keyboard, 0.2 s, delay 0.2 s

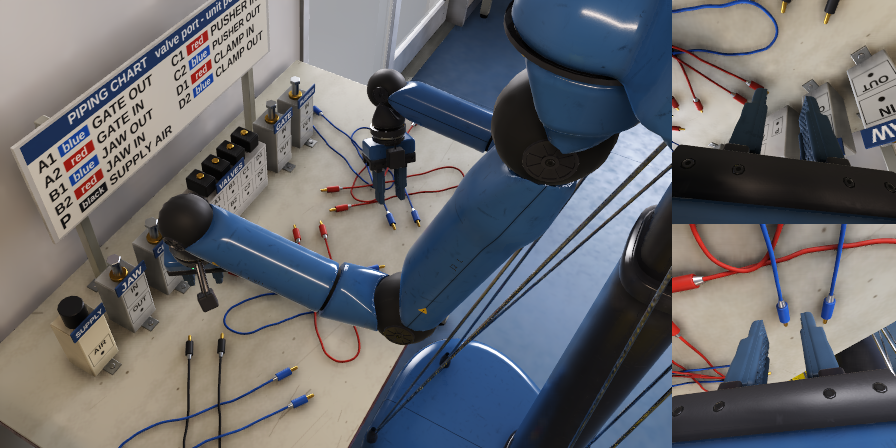R 151 969 924, 11 94 -32, 95 0 31, 34. L -182 888 650, -3 95 30, -99 1 -13, 34. Base. Camera 1030, 3 76 65, 100 -4 0

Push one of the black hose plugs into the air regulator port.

L> a12 f30 s29 i1
